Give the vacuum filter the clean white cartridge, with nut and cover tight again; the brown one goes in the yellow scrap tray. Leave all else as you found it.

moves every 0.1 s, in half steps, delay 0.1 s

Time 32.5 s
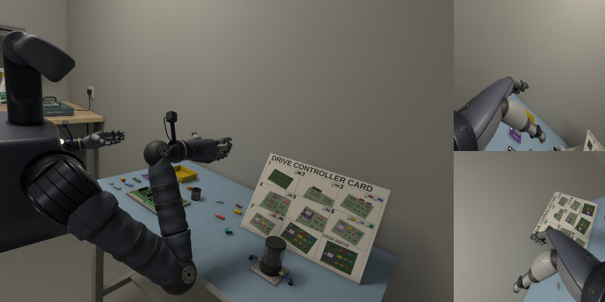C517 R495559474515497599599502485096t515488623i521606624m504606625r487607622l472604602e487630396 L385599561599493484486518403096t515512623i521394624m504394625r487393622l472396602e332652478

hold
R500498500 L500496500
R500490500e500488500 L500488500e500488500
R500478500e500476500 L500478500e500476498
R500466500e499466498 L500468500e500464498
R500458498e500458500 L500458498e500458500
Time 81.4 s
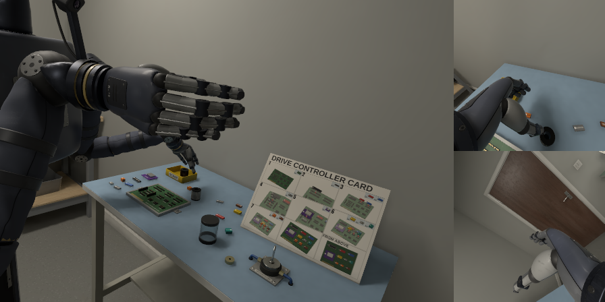C517 R496510345591497542542502409096t515488623i521606624m504606625r487607622l472604602e427580310 L481612533551586500499500400082t515502624i521405625m504406626r488405622l472404606e380594494

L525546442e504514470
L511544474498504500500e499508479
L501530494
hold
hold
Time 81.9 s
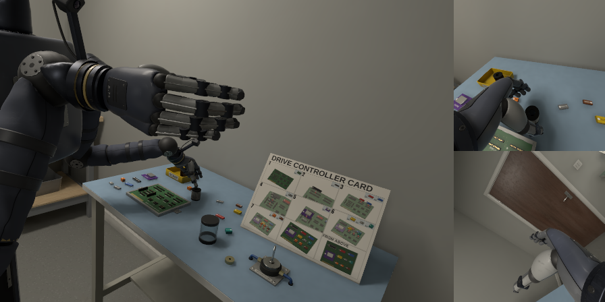C517 R496510346591497542542502409096t515488623i521606624m504606625r487607622l472604602e427580310 L485621526551586497495500400082t515502624i521405625m504406626r488405622l472404606e380596489

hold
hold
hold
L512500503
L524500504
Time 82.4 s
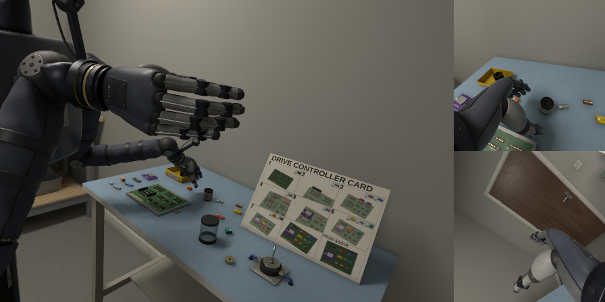C517 R496510345591497542542502409096t515488623i521606624m504606625r487607622l472604602e427580310 L485621526551586497495500400082t515502624i521405625m504406626r488405622l472404606e381596489

L528500503
L522500504
L512498501
hold
L500500500
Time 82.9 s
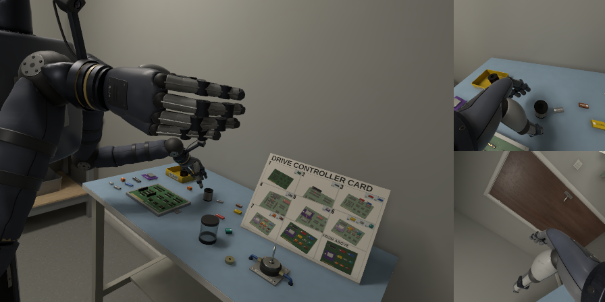C517 R497510345591497542542502409096t515488623i521606624m504606625r487607622l472604602e427580310 L490621526551586497495500400082t515502624i521405625m504406626r488405622l472404606e386597490

hold
hold
hold
L516500502
L532500504
L538500506e536502513
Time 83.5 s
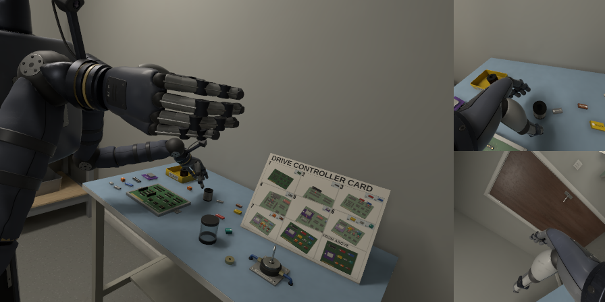C517 R496510345591497542542502409096t515488623i521606624m504606625r487607622l472604602e427580310 L493621527551586497495500400082t515502624i521405625m504406626r488405622l472404606e389598490

L531500506
L517500504
hold
hold
L499498498
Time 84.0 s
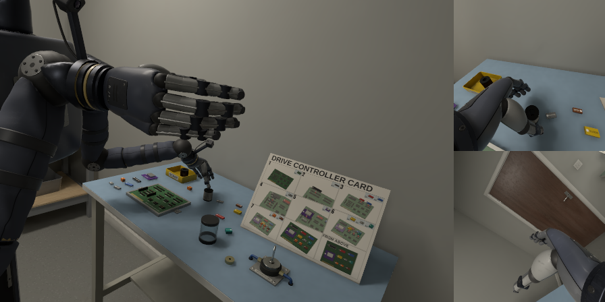C517 R496510345591497542542502409096t515488623i521606624m504606625r487607622l472604602e427580310 L498621528551586497495500400082t515502624i521405625m504406626r488405622l472404606e393598492

hold
hold
L500518500t500496500i500505500m500504500r500504500l500502501
L500536500t500488500i500513500m500511500r500512500l500509503
L498546500t500488500m500511500
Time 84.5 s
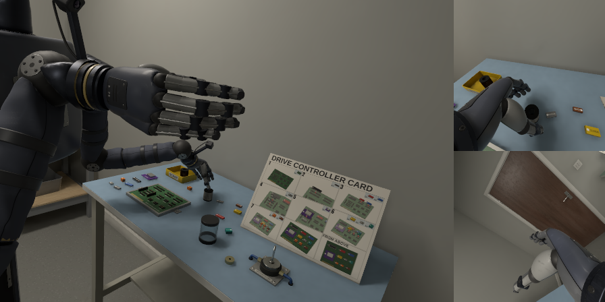C517 R496510345591497542542502409096t515488623i521606624m504606625r487607622l472604602e427580310 L498625527551586497495500400073t515498624i521410625m504410626r488409622l472406608e393599491

L498544500t500489500i500512500m500512500r500512500l500510502
L500538498t500490500i500512500m500512500r500512500l500513500
L500526500t500490500i500512500m500513499r500512500
L500514500t500490500i500510500m500511499r500511500l500510499
Lt500490500i500505500m500506500r500505500e497498503
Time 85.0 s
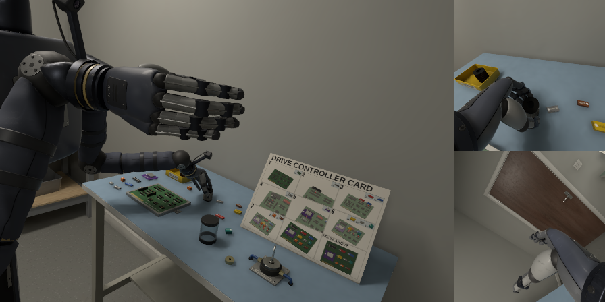C517 R497510345591497542542502409096t515488623i521606624m504606625r487607622l472604602e427580310 L498633527551586497494500400037t515481625i521429625m504429625r488428622l472424609e392600488

Lt500497500m500501500r500506500l500508500
Lt502480495i499511497m500505498
Lt504464487i499520494m500511496
Lt505457480i499525491m501513495
L500494500t504459481m501514495
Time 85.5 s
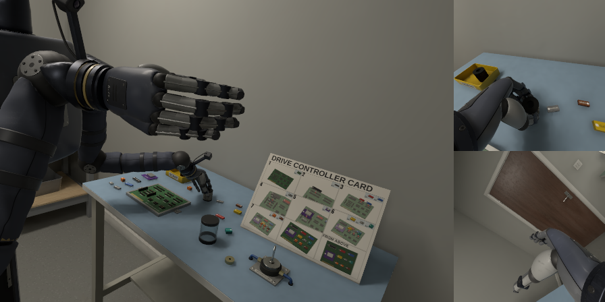C517 R496510345591497542542502409096t515488623i521606624m504606625r487607622l472604602e427580310 L498633527551586497495500400031t516476624i521430625m503429625r488434622l472432609e392599489

L500470500t504457480i499529489m501518494r500504500l500504500
L500440500t504458481
L501408494502502500500t503460482i497528490r500504500e512492526
L508390484502504500500t504465486i494523492m501518494e523490533
L527404453500512500500t504471490i494519494m501514496e537494526
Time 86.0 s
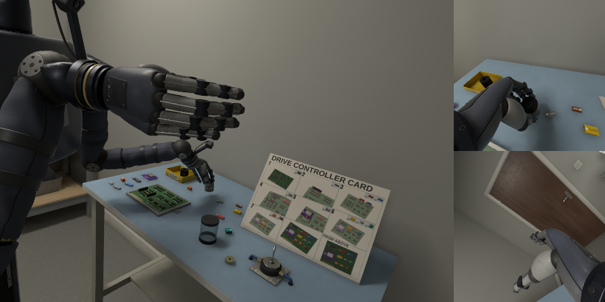C517 R496510345591497542542502409096t515488623i521606624m504606625r487607622l472604602e427580310 L498616526551586497493501400030t514475624i523432625m503429626r487438622l472436609e394598493

L545434421500522502500t504476492i497517495m501512496e548500512
L557466399500528502500t503479494i498515496m501511497e552504499
L563488390500530502500t503482495i498514496m501512496e552506491
L564500388502530500500t502483496e553506485
L562502388502530500500t502477493i499516495m501512496r500499500e556506481
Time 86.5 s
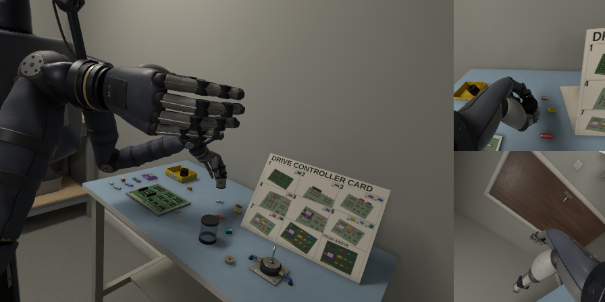C517 R497510345591497542542503409096t515488623i521606624m504606625r487607622l472604602e427580310 L512607500548587486470501405032t516477624i521432625m504430625r487438622l472436609e408599492

L562500388500530500500t502472491i499518495m501512496e559506478
L562500388500530502500t502468489i499519494m501512496
L562500388500530502500t502465487i499521493m501513495r500501500
L562500388500530502500r500501500
L562500388500530500500t503466488
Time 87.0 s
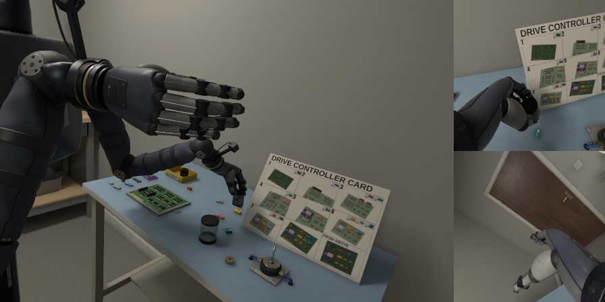C517 R497510345591497542542503409096t515488623i521606624m504606625r487607622l472604602e427580310 L529607469541588474446501416031t515477624i522432625m504430625r487438622l472436609e425600484

L562500388500532500500t503468489i498520494e565490465
L562500388500532500500t502470490i498519494m501513496e565486463
L563500390500530500500t502472491i498517495m501512496e565482457
L561500392500528502500t502474492i499516495e564480452
L557500399500526502500t502475492m501511496
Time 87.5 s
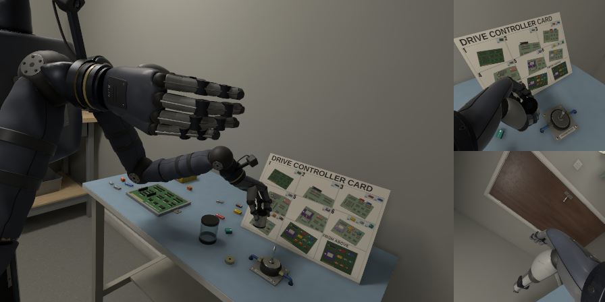C517 R497510345591497542542502409096t515488623i521606624m504606625r487607622l472604602e427580310 L545607439531588465425501434031t515477624i521432626m504430625r487438622l472436609e443596473

L543500422498520500500t501476493i499515495
L528498449498514500500t501477494i499515496m501511497
L513500474500508500500t502476493
L507500487t502474492i499516495
hold
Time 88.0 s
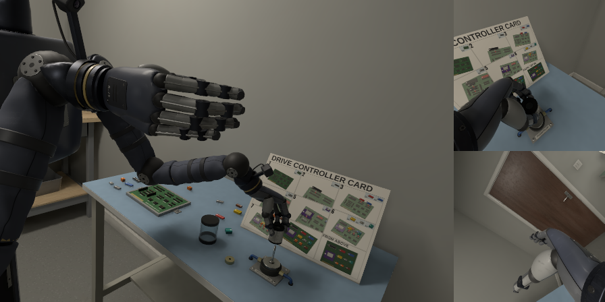C517 R496510345591497542542502409096t515488623i521606624m504606625r487607622l472604602e427580310 L552607426527588462417500443031t515477624i521432626m504430626r487438622l472436609e450592466

L500498498498500500500
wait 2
L500500502
Lm500512496
L500504500
L502522499
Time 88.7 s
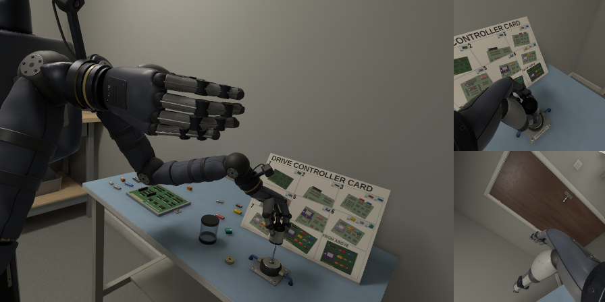C517 R496510345591497542542502409096t515488623i521606624m504606625r487607622l472604602e427580310 L552607426527588461417500444031t515477624i521433626m504431626r487438622l472436609e450593466

L505544497
L505562497
L500566498
L500554500e493504513
L500538500e498500516
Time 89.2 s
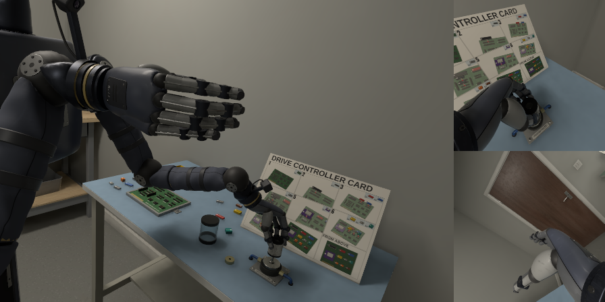C517 R497510345591497542542502409096t515488623i521606624m504606625r487607622l472604602e427580310 L553621425526588461417500444031t515477624i521433626m503431626r487438622l472436609e447594466

L500524502
L498518500
hold
hold
L500504500
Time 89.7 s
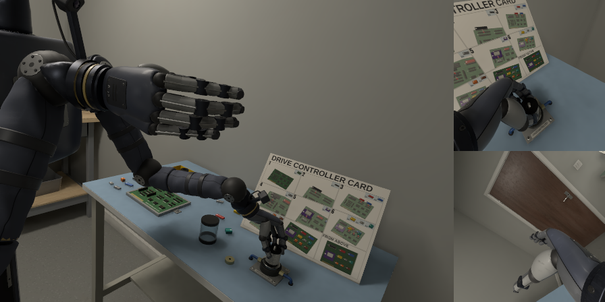C517 R496510345591497542542502409096t515488623i521606624m504606625r487607622l472604602e427580310 L553625426527588461417500443031t515478624i521433625m503431625r487438622l472436609e447594467

hold
Lt501479495i499512497m501509497
L500502500t500493499i500504499m500503499
Lt500501500i500499500m500499500r500499500l500499500
Lt500502500i500498500m500498500r500497500l500497500
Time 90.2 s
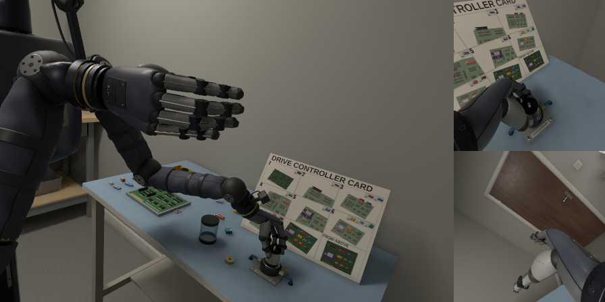C517 R496510345591497542542502409096t515488623i521606624m504606625r487607622l472604602e427580310 L553625426527588461417500444033t515479624i522433626m503431625r487438622l472436609e447594467

L500500500t500502499i500496500m500496500r500496500l500496500
L500498500t500503500i500496500m500496500r500495500l500495500
L500492500t500510500i500487500m500489500r500482500l500484500
L500472500t500515500i499482500m500484500r500481500l500477500
L496450501502502500500t500512500
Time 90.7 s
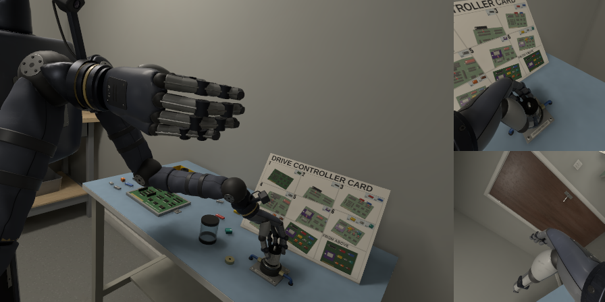C517 R497510345591497542542502409096t515488623i521606624m504606625r487607622l472604602e427580310 L553625426527588461417500444049t515486624i522423626m503422625r487426622l472424610e447594467

L475434502511506505500m501492500r500489499l501491499
L447432505522510512500l501498499
L419454508532514519500
L399486509542518523500e493500529
L395516508545520526500
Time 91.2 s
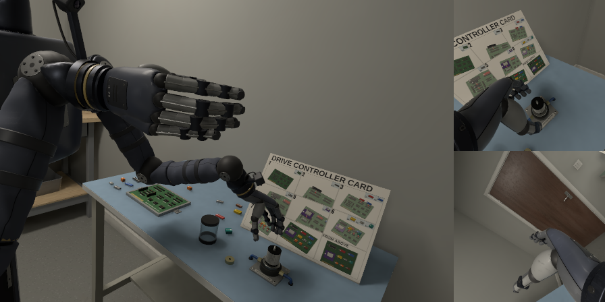C517 R496510345591497542542502409096t515488623i521606624m504606625r487607622l472604602e427580310 L539611428516596476413502450070t515496624i521411626m504411625r487411621l473412609e447594472

L405538509541518525500l499497499
L436566506527512517500t500499500
L468586504514506510500
L489576501
L496550499
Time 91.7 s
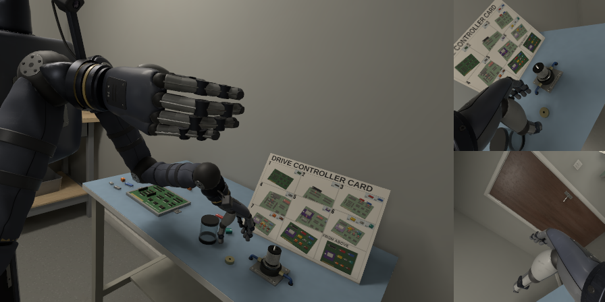C517 R496510345591497542542502409096t515488623i521606624m504606625r487607622l472604602e427580310 L521626430500600500408500461069t515495624i521411626m504411625r487411621l473412609e441597475

L498524500
L500508500
hold
hold
hold
L500520500t500491500i500507500m500508500r500509500l499506500
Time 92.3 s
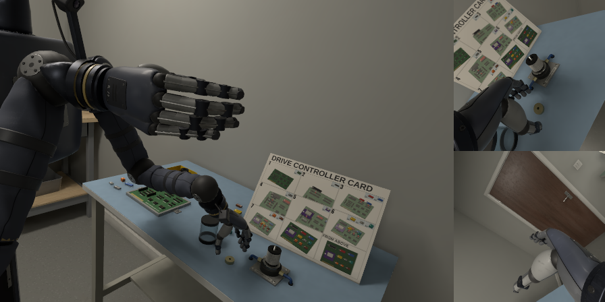C517 R496510345591497542542502409096t515488623i521606624m504606625r487607622l472604602e427580310 L521631430500600500408500461069t515495624i521411626m504411625r487411621l473412609e440597475

L500538498t500487500i500511500m500512500r500513500l500510500
L499542498t500487500i500511500m500512500r500513500e493502502
L500532498t500489500i500512500m500512500r500512500l500509499
L500518500t500491500i500512500m500513500r500512500l500510500
Lt500491500i500513500m500513500r500511500l500511500
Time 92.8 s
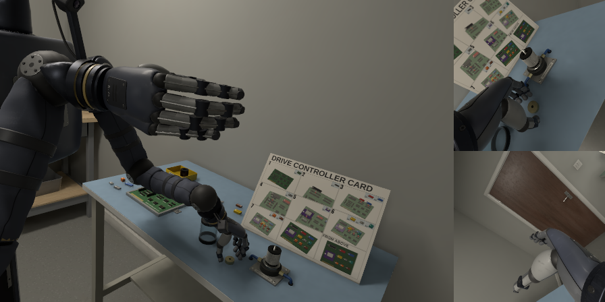C517 R496510345591497542542503409096t515488623i521606624m504606625r487607622l472604602e427580310 L522639430500600500408500461039t515480624i521425626m504426626r487427621l473424609e439598474

L500500500t500491500i500506500m500506500r500505500l500505500
L500500500t500498500i500503499r500504500l500505500
Lt500497499i500503499m500502499r500505500l500507500
Lt501493497i500507498m500504498
L500496500t501488496i500508498m500505498
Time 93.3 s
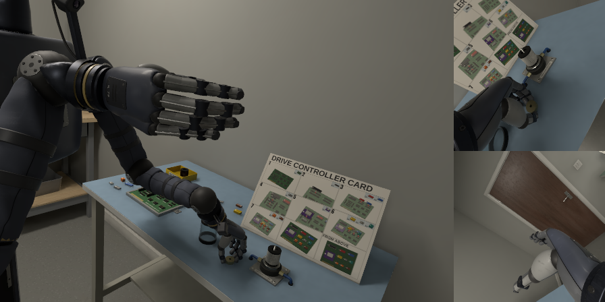C517 R496510345591497542542502409096t515488623i521606624m504606625r487607622l472604602e427580310 L521639430500600500408500461024t515474624i521435625m504435625r487438621l473436609e438598474

L500476500t501488497
L500450500i500508498r500502500l500501500
L500422500
L504404499m500504499
L523398498500496500500t501488497i499509498l500501500
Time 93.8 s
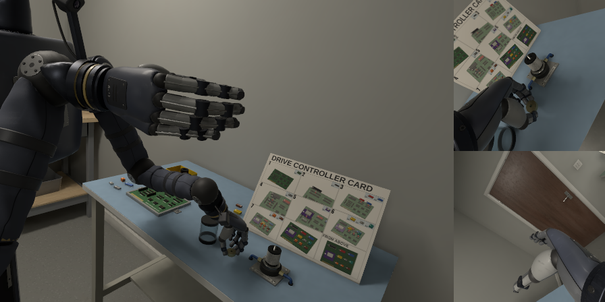C517 R496510345591497542542502409096t515488623i521606624m504606625r487607622l472604602e427580310 L521627430500600500408500461022t515472624i521435625m504436625r487441621l473439609e442596474

L547408494500492500500e565468473
L577438489500486500500
L599470486500482500500
L602490487500482500500
L592496489500484500500
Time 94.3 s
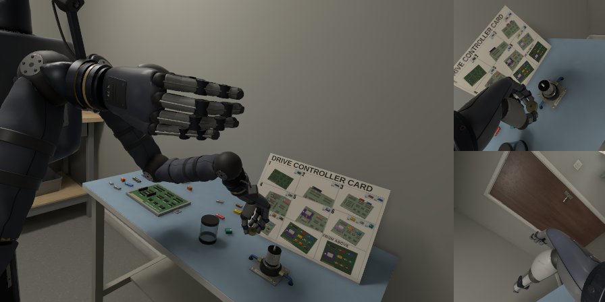C517 R497510345591497542542503409096t515488623i521606624m504606625r487607622l472604602e427580310 L539610427500600500413500451021t515472624i521436626m504437625r487442621l473440609e459586462

L564498492500488500500
L536500495500492498500
L517500498
L508500500
hold
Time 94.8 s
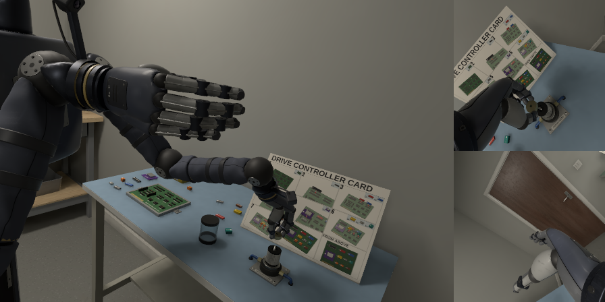C517 R496510345591497542542502409096t515488623i521606624m504606625r487607622l472604602e427580310 L552610426500600500417500444021t515472624i521436626m504437625r487442621l473440609e466580456

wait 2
L500500500
hold
L500502500
L500506500
L498510500
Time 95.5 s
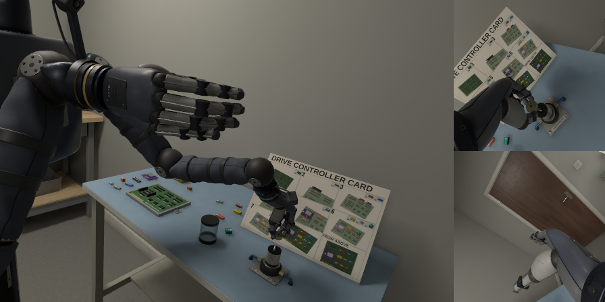C517 R496510345591497542542502409096t515488623i521606624m504606625r487607622l472604602e427580310 L552610426500600500417500444021t515472624i521436626m504437625r487442621l473440609e466580456

L498512500
L498512500
L500510500
L500510500
L500512500
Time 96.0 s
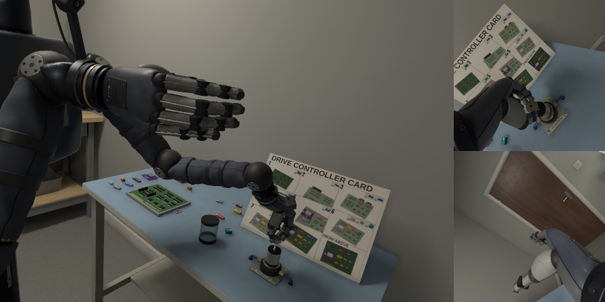C517 R496510345591497542542502409096t515488623i521606624m504606625r487607622l472604602e427580310 L552613426500600500417500444021t515472624i521436626m504437625r487442621l473440609e465581456

L500512500
L498510500
L498510500
L500512500
L500512502
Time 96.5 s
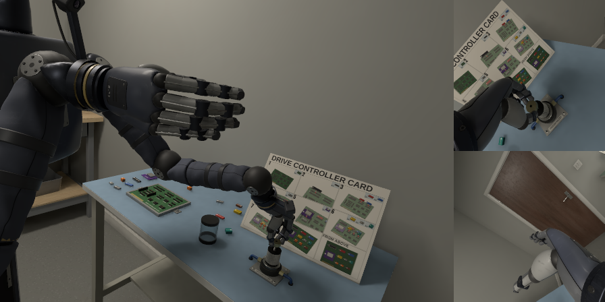C517 R496510345591497542542502409096t515488623i521606624m504606625r487607622l472604602e427580310 L552617426500600500417500444021t515472624i521436626m504437625r487442621l473440609e464581456

L500512500
L500512500
L500508500500528500500
L500502500500572500500e486512571
L498502500500602500500
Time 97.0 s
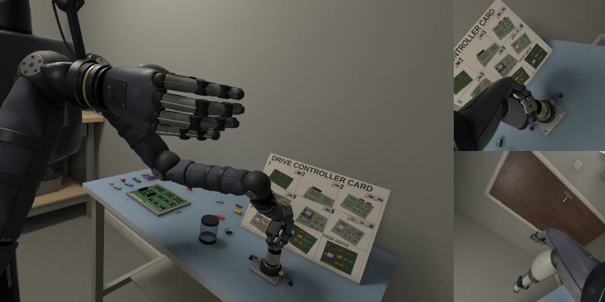C517 R496510345591497542542503409096t515488623i521606624m504606625r487607622l472604602e427580310 L552619426500600500410500456021t515472624i521436625m504437625r487442621l473440609e462583462

L498502500500612500500
L500502500498584500500
L500502498498540500500
L500500500t499488497r500501500
hold
